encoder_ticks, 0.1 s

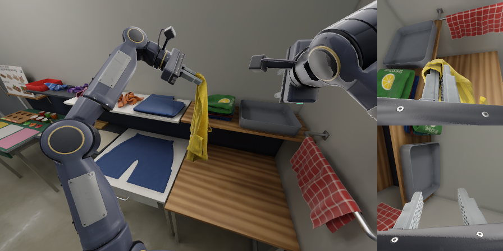R joints -110 10 -71 74 -43 64 -59, 469 -102 1505, 88 -1 -47, 47 9 88, 49. L joints 21 27 58 42 1 86 -75, 528 138 1475, 30 -82 -49, -91 -8 -42, 3. Torso joints 593. Base. Head 17 36. Camera 56 27 1624, 78 24 -58, 30 -95 0
800,2158,1242,2886,1562,2773,1378,49,2284,2357,2707,2531,2059,3030,1192,3,593,0,0,2048,2245,2452

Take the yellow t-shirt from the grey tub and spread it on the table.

800,2158,1242,2886,1562,2773,1378,49,2285,2388,2724,2511,2073,3084,1146,4,593,0,0,2048,2244,2452
